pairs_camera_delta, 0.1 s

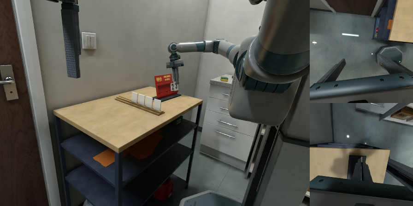R 168 -155 1306, 13 98 17, 74 2 -67, 4. L -186 -43 273, -7 94 33, 38 -28 88, 128. Base. Camera 369, 7 -94 -33

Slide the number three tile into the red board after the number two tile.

R: position x=-14 y=+4 z=-15 rotation rx=-0.1 ry=+0.1 rz=+0.1 grip=-4 | L: position x=+0 y=+0 z=+0 | base forward=+0 left=+0 turn_left=+0.0
